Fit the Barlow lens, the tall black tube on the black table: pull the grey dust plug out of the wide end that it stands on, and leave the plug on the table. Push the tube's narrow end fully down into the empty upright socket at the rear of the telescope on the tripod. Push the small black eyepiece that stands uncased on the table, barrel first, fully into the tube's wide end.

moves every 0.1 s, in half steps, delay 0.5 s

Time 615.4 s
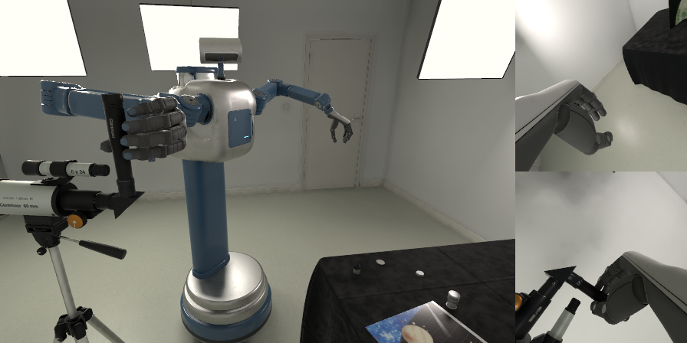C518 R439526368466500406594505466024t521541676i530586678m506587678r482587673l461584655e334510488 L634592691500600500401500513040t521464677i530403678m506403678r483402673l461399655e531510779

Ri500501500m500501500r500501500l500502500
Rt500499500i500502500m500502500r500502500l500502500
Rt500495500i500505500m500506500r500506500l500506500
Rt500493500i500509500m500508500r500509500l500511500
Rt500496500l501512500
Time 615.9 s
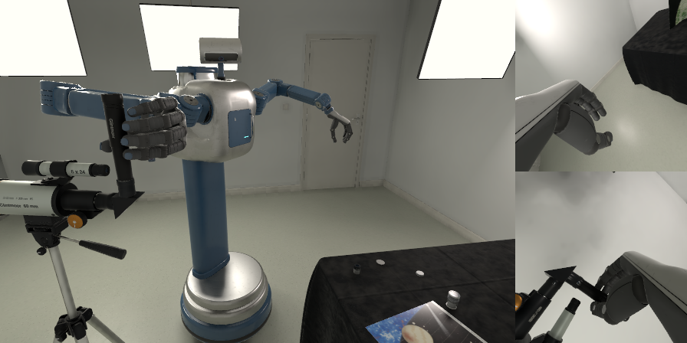C518 R439526368466500406594505466027t521539677i530587678m506588678r482588673l461584655e335510487 L634592691500600500401500513040t521464677i530403678m506403678r483402673l461399655e531510779

Rt501500500l500510500
Rt500502500
hold
hold
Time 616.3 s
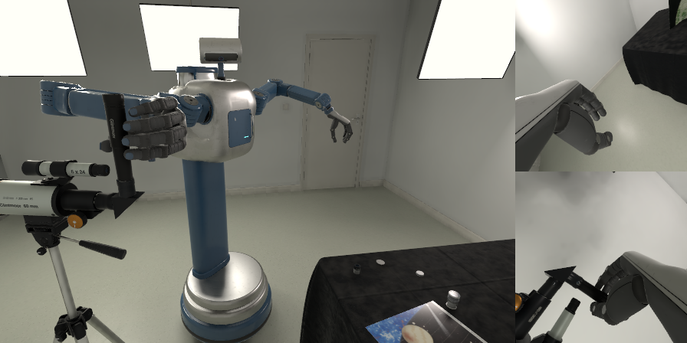C518 R439526368466500406594505466037t521535677i530593678m506594678r482594673l461591655e335510487 L634592691500600500401500513040t521464677i530403678m506403678r483402673l461399655e531510779

hold
hold
R498498500
hold
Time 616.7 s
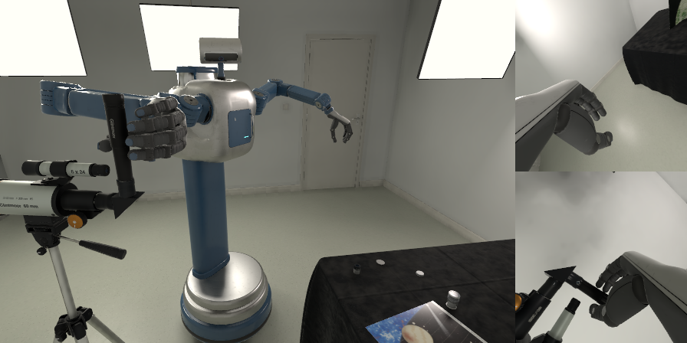C518 R439526368466500406594505466041t521535677i530597678m506597678r482598673l461600655e335510487 L634592691500600500401500513040t521464677i530403678m506403678r483402673l461399655e531510779

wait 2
R504498518t500499500i500502500m500502500r500502500l500502500
R510498535t500496500i500505500m500505500r500505500l500505500
R517498556
R521496568
R520496562
R514496547500500500500t500499500
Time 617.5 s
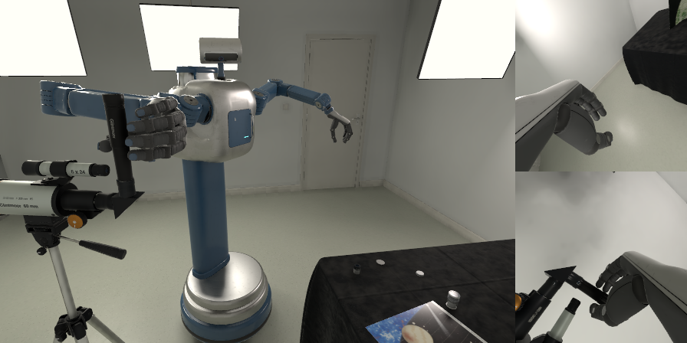C518 R439526368466500406594505466041t521535677i530597678m506597678r482598673l461600655e335510487 L634592691500600500401500513040t521464677i530403678m506403678r483402673l461399655e531510779

R505498524
R499500508
hold
hold
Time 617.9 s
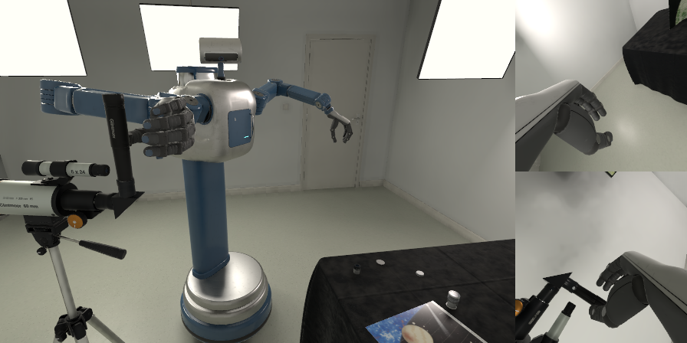C518 R443526379467500406594505467049t521532677i530602678m506602678r482603673l461605655e334509489 L634592691500600500401500513040t521464677i530403678m506403678r483402673l461399655e531510779

hold
Rt500495501i499507501m500495497r500499499
Rt500481503i497522503m501476481r501482490l502492499
Rt501469502i494532501m502463456r502462467l507467486
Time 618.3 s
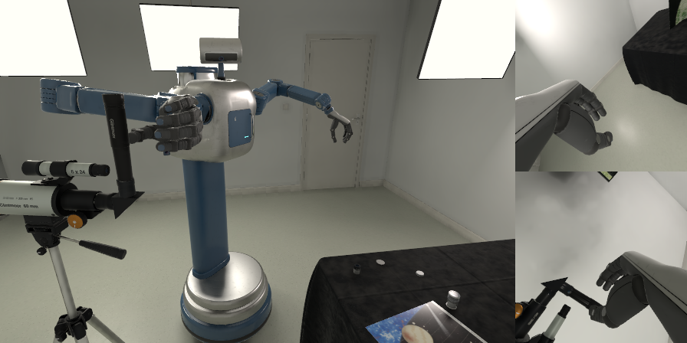C518 R444526384467500406594505467050t521531677i530602678m506602678r482603673l461605655e334509489 L634592691500600500401500513040t521464677i530403678m506403678r483402673l461399655e531510779

Rt501461497i493537496m502467443r503458440l509453460
Rt500471496m502485456r505476436l507461438
Rm501497473r502492461l504484448
Rm501500488l501499472
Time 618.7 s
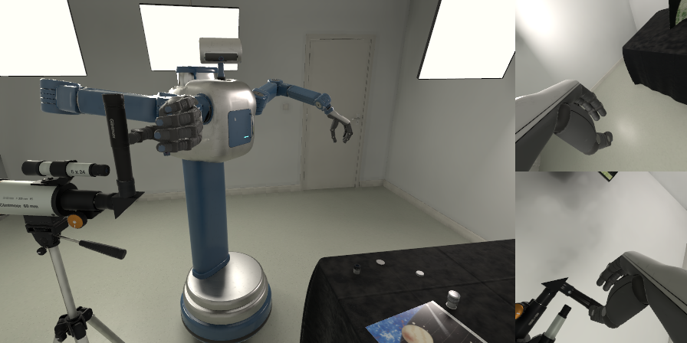C518 R444526383466500406594505467056t521525678i529611680m506593672r482598670l461604655e334509489 L634592691500600500401500513040t521464677i530403678m506403678r483402673l461399655e531510779

Rm500500493r500500497
Rr500500497l501500498
Rt500506502i499493502r500501495l500500498
R496498502t500509502i499489502
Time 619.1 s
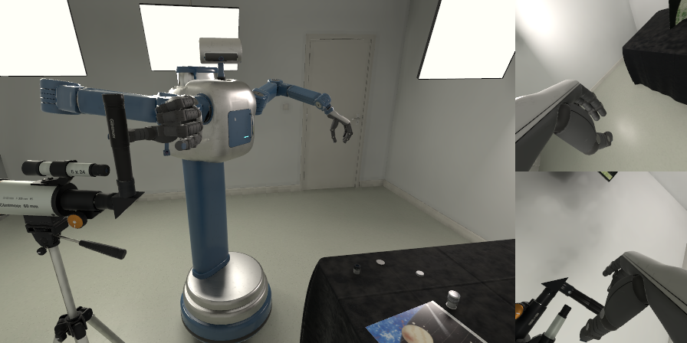C518 R444526383467500406594505467098t521485675i522647676m508561612r486557600l470553594e334509489 L634592691500600500401500513040t521464677i530403678m506403678r483402673l461399655e531510779

R493498505500498500500t500512501i499487501l500501499
R485496510500496498500t500511500i500488500
R476496515499496496500t500510500i500490500
R470498518499494496500t500509500i500490500
